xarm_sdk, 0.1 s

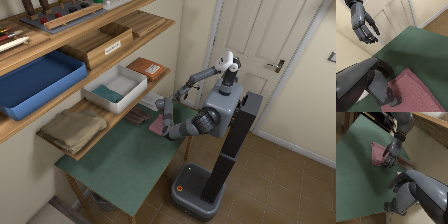R 429 -364 94, 1 0 -100, 58 81 0, 36, tips 17 20 124, 26 73 124, 6 73 124, -15 73 121. L 470 -146 39, -1 12 -99, 3 99 12, 61, tips 17 -8 124, 27 -85 125, 6 -86 124, -16 -86 121. Base. Camera -58 998 1365, 29 -64 -71, -88 -47 7
right.set_servo_cartesian([429.3, -364.0, 94.5, 179.9, 0.6, 144.4])
right.set_gripper_position(323)
right.move_thumb(17.1, 20.3, 123.5)
right.move_index(25.9, 73.4, 124.4)
right.move_middle(5.6, 73.2, 124.1)
right.move_ring(-14.9, 73.3, 120.6)
left.set_servo_cartesian([470.0, -145.9, 39.1, 173.0, -0.6, 178.6])
left.set_gripper_position(538)
left.move_thumb(16.9, -8.1, 123.7)
left.move_index(27.1, -85.1, 124.5)
left.move_middle(5.6, -85.7, 124.3)
left.move_ring(-16.1, -85.8, 121.0)
base.move(0.0, 0.0, 0.0)

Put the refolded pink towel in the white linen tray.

right.set_servo_cartesian([428.8, -363.8, 95.3, 179.9, 0.6, 144.4])
right.set_gripper_position(325)
right.move_thumb(17.0, 20.4, 123.5)
right.move_index(25.8, 73.3, 124.4)
right.move_middle(5.6, 73.0, 124.0)
right.move_ring(-15.1, 73.2, 120.6)
left.set_servo_cartesian([469.8, -146.7, 30.9, 173.1, -0.1, 178.6])
left.set_gripper_position(539)
left.move_thumb(17.0, -8.1, 123.7)
left.move_index(26.6, -85.3, 124.5)
left.move_middle(5.6, -85.9, 124.3)
left.move_ring(-16.6, -86.0, 121.0)
